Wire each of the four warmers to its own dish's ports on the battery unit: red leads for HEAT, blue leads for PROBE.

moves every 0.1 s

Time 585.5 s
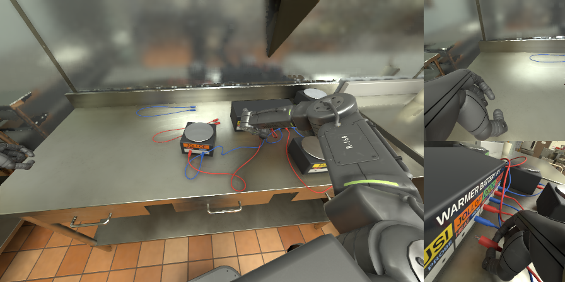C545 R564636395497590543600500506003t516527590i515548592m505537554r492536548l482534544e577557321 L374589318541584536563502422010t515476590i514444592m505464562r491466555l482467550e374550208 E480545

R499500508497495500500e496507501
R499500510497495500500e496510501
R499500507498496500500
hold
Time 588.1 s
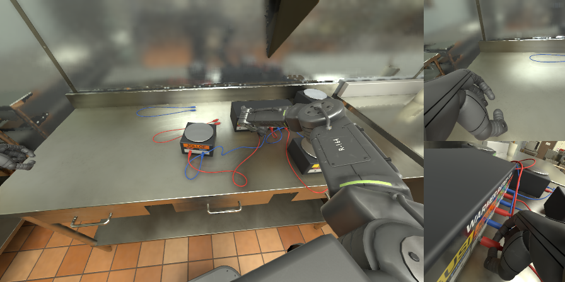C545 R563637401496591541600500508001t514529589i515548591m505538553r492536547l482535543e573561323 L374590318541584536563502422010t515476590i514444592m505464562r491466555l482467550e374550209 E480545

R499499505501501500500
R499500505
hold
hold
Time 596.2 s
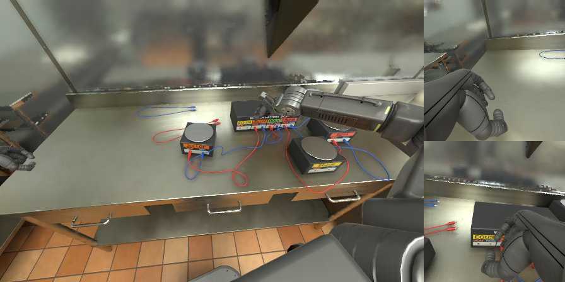C545 R548597380452586517532499595010t514524591i514556592m505537562r492534555l482533550e612548295 L369594320535586536567504425010t515476590i514444592m505464562r491466555l482467550e374549212 E480545

R488475491503469504500
R491478493502476504500
R494485496501484503500
R497492497
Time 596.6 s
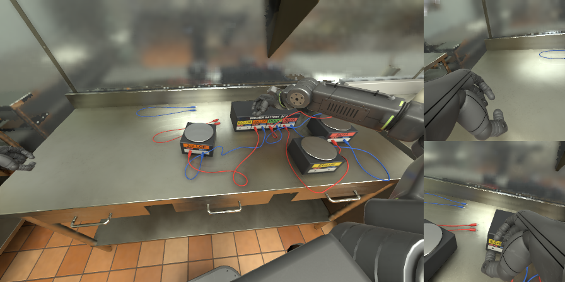C545 R544590378446584503502498600010t514524591i514556592m505537562r492534555l482533550e614549292 L369594320535586536567504426010t515476590i514444592m505464562r491466555l482467550e374549212 E480545

hold
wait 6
R500500498 L500499499
hold
hold
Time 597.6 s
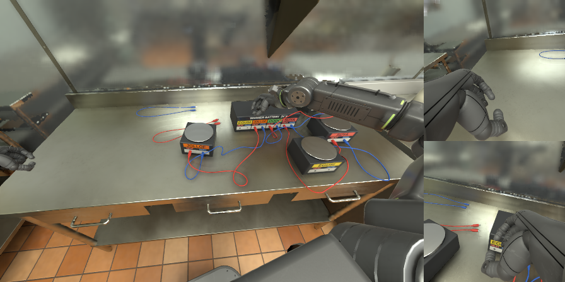C545 R544590377445584502500498600010t514524591i514556592m505537562r492534555l482533550e614549292 L369594320535586536567504426010t515476590i514444592m505464562r491466555l482467550e374549211 E480545

L500500499
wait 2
B501501497
B502502490
L500499499 B504504478
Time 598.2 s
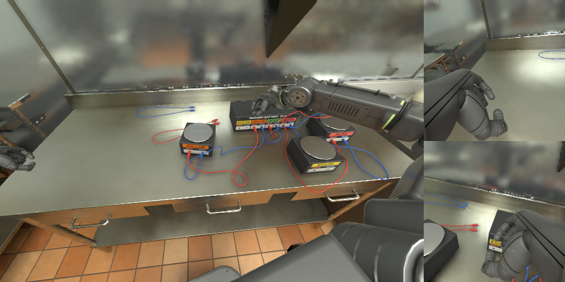C545 R544590377445584502500498600010t514524591i514556592m505537562r492534555l482533550e613549293 L369594320535586536567504426010t515476590i514444592m505464562r491466555l482467550e374549212 E480545

B506507466
B509509456
B511511447
B513512438
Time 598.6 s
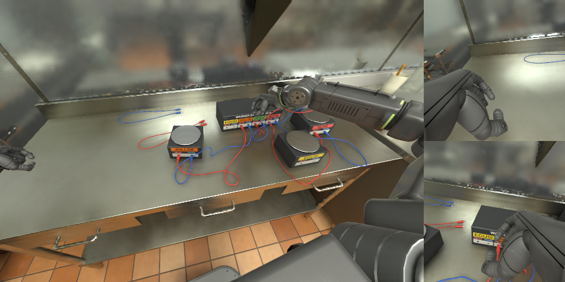C545 R544590378445584502500498600010t514524591i514556592m505537562r492534555l482533550e613549293 L368594320535586536567504426010t515476590i514444592m505464562r491466555l482467550e374549212 E480545

B514513430
B515514425
B516515422
B516516421
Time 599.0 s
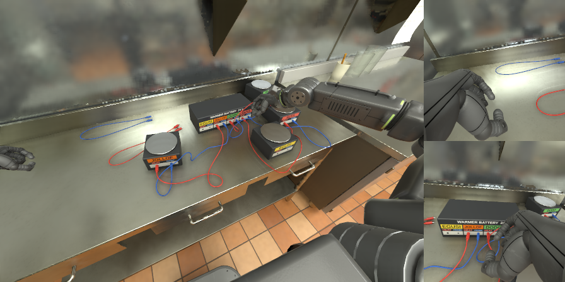C545 R544590377445584502500498600010t514524591i514556592m505537562r492534555l482533550e615549290 L368594320535586536567504425010t515476590i514444592m505464562r491466555l482467550e373549216 E480545

B516516421
B516515423
B515514427
B514513433
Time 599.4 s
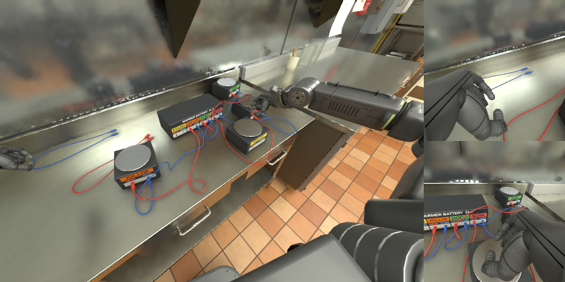C545 R544590377445584502500498600010t514524591i514556592m505537562r492534555l482533550e614549292 L369594320535586536567503425010t515476590i514444592m505464562r491466555l482467550e374549212 E480545

B513512440
B511510448
B508508457
B506506468
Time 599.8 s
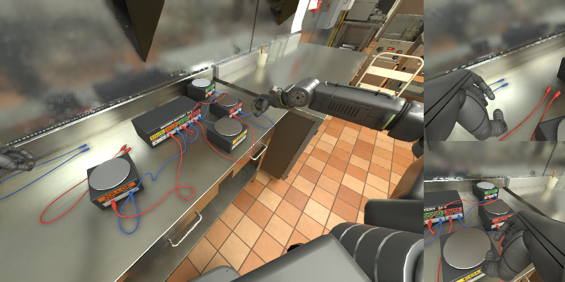C545 R544590377445584502500498600010t514524591i514556592m505537562r492534555l482533550e614549292 L369594320535586536567503425010t515476590i514444592m505464562r491466555l482467550e374549211 E480545

B504504480
hold
hold
hold
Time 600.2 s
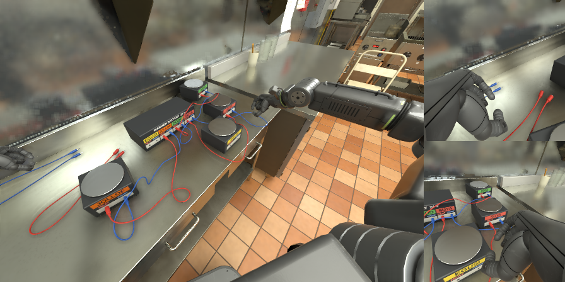C545 R544590377445584502500498600010t514524591i514556592m505537562r492534555l482533550e614549292 L369594320535586536567504426010t515476590i514444592m505464562r491466555l482467550e374549211 E480545

hold
hold
L486508505499496504500
L471516510497492508500
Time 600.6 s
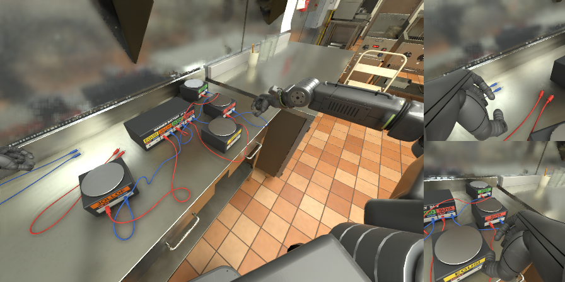C545 R544590377445584502500498600010t514524591i514556592m505537562r492534555l482533550e613549292 L368594320535587536567504426010t515476590i514444592m505464562r491466555l482467550e374549212 E480545

L452520518495487513500
L438521524493483516500
L429521528491481519500
L427525529490480520500e512502567
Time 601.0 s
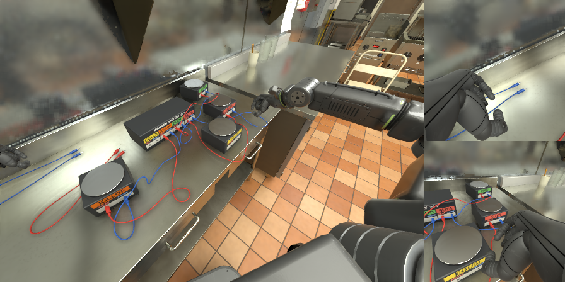C545 R544590377445584502500498600010t514524591i514556592m505537562r492534555l482533550e614549292 L353601326519592534575509435010t515476590i514444592m505464562r491466555l482467550e375548225 E480545

L432538526490481518500e517513573
L441551523491483516500e523525575
L456561517493487513500
L470564512496491510500
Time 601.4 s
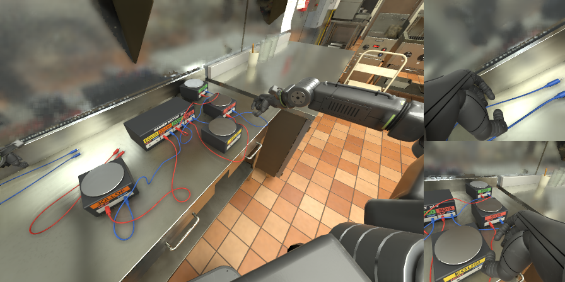C545 R544590377445584502500498600010t514524591i514556592m505537562r492534555l482533550e614549292 L331614334497597525584516449010t515476590i514444592m505464562r491466555l482467550e381554246 E480545

L484557506498494506500
L493547502
L498531499
hold
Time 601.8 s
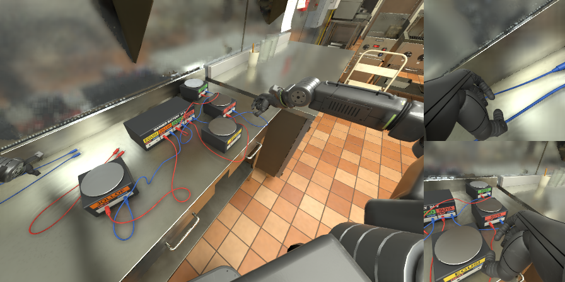C545 R544589377445584502500498600010t514524591i514556592m505537562r492534555l482533550e614549292 L325631337490597522586520454010t515476590i514444592m505464562r491466555l482467550e387566256 E480545

hold
L500501498500500501500
hold
hold
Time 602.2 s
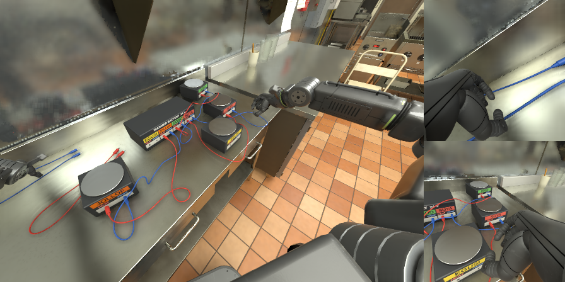C545 R544589377445584502500498600010t514524591i514556592m505537562r492534555l482533550e614549292 L325633337489597522586521454010t515476590i514444592m505464562r491466555l482467550e388568257 E480545

L501506499
L502512499
L502517498
L502519498
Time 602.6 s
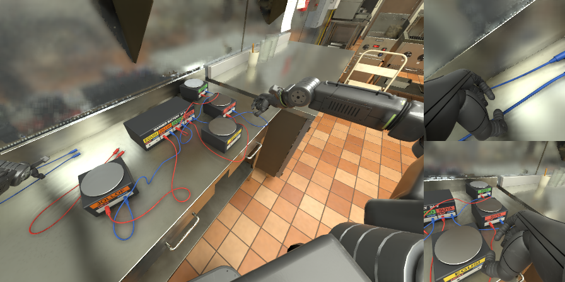C545 R544589377445584502500498600010t514524591i514556592m505537562r492534555l482533550e614549292 L325637337489597522586520454010t515476590i514444592m505464562r491466555l482467550e390571258 E480545

L502518498
L502515498
L502510497
hold
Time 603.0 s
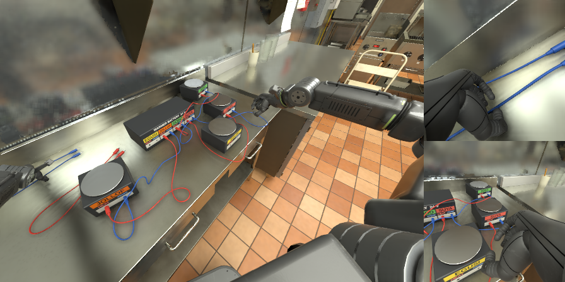C545 R544589377445584502500498600010t514524591i514556592m505537562r492534555l482533550e613549292 L325641337489597522586521454009t515475590i514444592m505464562r491466555l482467550e393576261 E480545

hold
Lt499502501
hold
Lt499503502
Lt499501502i500503500
Lt500498501i501505500
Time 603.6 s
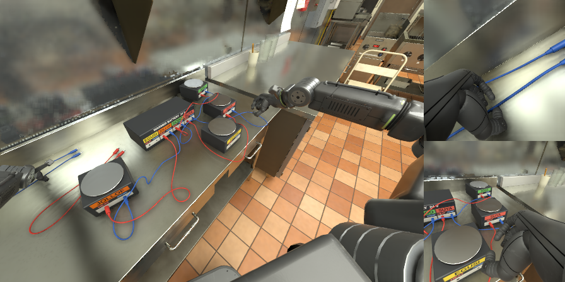C545 R544589377445584502500498600010t514524591i514556592m505537562r492534555l482533550e613549292 L325642337489597522586520454007t515474589i514445592m505464562r491466555l482467550e393577261 E480545

Lt500497501i501505500
Li501505500
Li500505500
Li500505500
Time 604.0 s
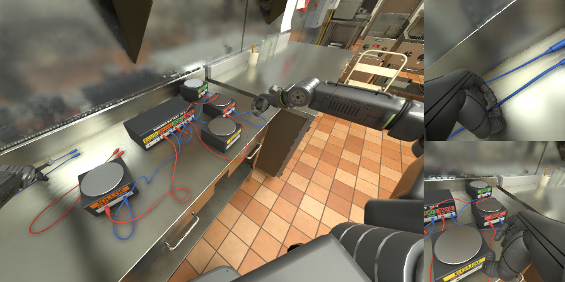C545 R544589377445584502500498600010t514524591i514556592m505537562r492534555l482533550e613549292 L325642337489597522586520454002t515472590i515451592m505464562r491466555l482467550e393577262 E480545

Lt499503501i500505500
Li501505500
Lt500499500i501502498
Lt500495499i501504497m500500498r500500498l500500499
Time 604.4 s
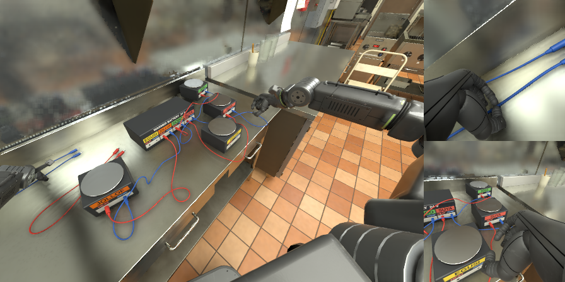C545 R544589377445584502500498600010t514524591i514556592m505537562r492534555l482533550e613549292 L325642337489597522586520454000t515471589i516456591m505464562r491466555l482467550e393577261 E480545

L500501498t500492498i501506496m500500497l501500498
L499498492r500500497
L498495485t500494498i501505498m500500497l501500498
L497492474t500494498i501505498m500500497r500500498l501500498
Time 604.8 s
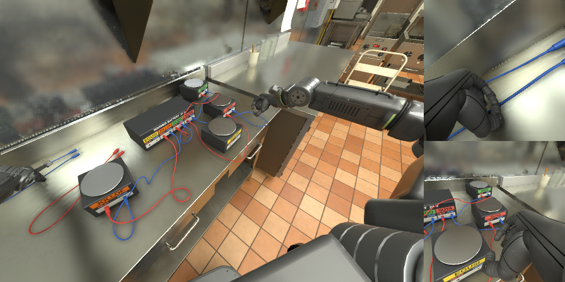C545 R544589377445584502500498600010t514524591i514556592m505537562r492534555l482533550e614549292 L325641334488597522586521454000t515468589i517459590m505464558r492466552l483467547e391574258 E480545

L498491465r500500498l500500498
L499491460t501493497i500506497m500500497r500500498l500500498
L499493458r500500498l500500498
L498495458m500500498r500500498
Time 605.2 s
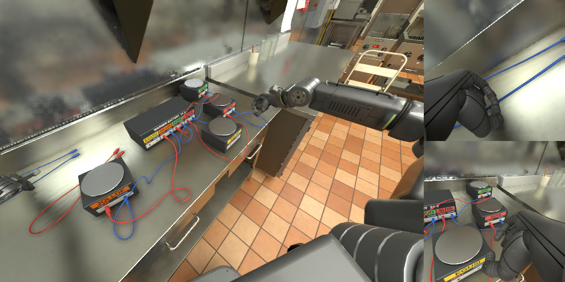C545 R544589377445584502500498600010t514524591i514556592m505537562r492534555l482533550e614549292 L324639325488597522586521454000t514467590i517459591m505464555r492467550l482467545e381566246 E480545

L497497458t501492496m500499498r500499498l500499498
L497497458
L497498457t501497499i500502499m500499498r500499498
L497499458t500498499i499501499m500499500r500499499l500499500
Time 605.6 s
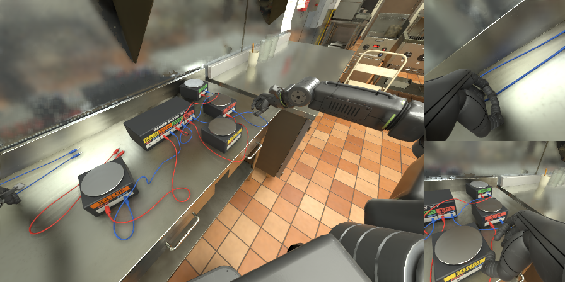C545 R544589377445584502500498600010t514524591i514556592m505537562r492534555l482533550e614549292 L323638310488597522586521454000t514467590i517459591m505462553r492466548l482466543e376563232 E480545

L497499458m500500502r500499501l500499501
L497500459t500498499i500501499m500501503l500500502e495494467
L497501458m500501503r500500502e497493466
L497502459
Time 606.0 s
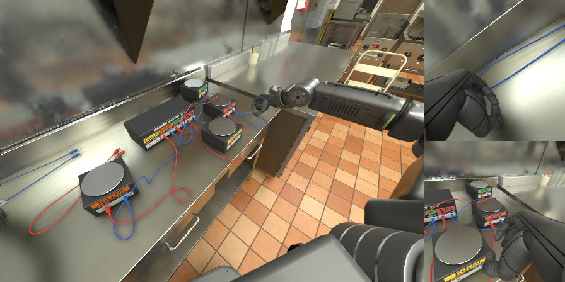C545 R544589377445584502500498600010t514524591i514556592m505537562r492534555l482533550e614549292 L321639297488597522586521454000t514467590i517458591m506463556r492465550l482466545e374562220 E480545

L497503459r500500501
L497504463i500501499m500500501
L498505467t501499499
L499506474l501500501
